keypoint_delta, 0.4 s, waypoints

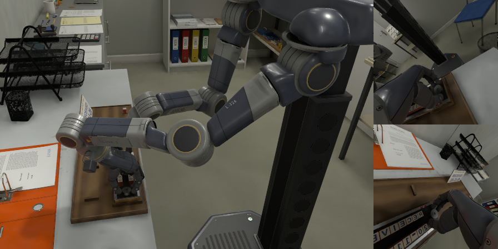R -188 663 866, 0 100 0, -77 0 64, 26, tips 14 26 124, 24 67 126, 6 67 125, -10 42 57, -22 41 51. L -149 662 692, 0 100 0, -95 0 -30, 25, tips 16 -26 124, 24 -66 125, 6 -67 125, -10 -42 59, -22 -40 54. Base. Camera 1461, 2 54 84, 100 -4 0

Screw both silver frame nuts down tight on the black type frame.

R500495501511500537491500461t500500500i500501499r500499505l501498505 L501495500525500467478500531t499500500i499499500m501500500r500502505l501502505 B500500500
